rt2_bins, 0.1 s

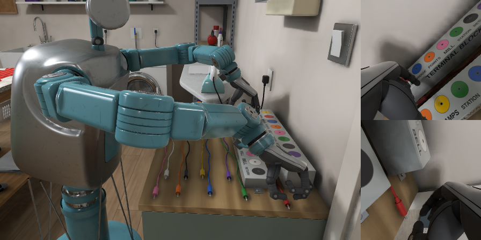R 666 -322 28, 6 -51 -86, 100 0 7, 5, tips 18 32 105, 18 60 106, 6 43 73. L 614 113 88, -9 0 -100, -100 -1 9, 62, tips 15 6 124, 16 -99 125, 6 -44 74. Base. Camera 445 -842 436, -7 93 -37, 100 7 0

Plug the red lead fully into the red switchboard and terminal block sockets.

0 128 129 127 128 128 128 229 128 128 128 128 128 128 128 128 128 128 128 128 128 128 128 88 128 128 128 128 128 128 128 128 128 128 128 128
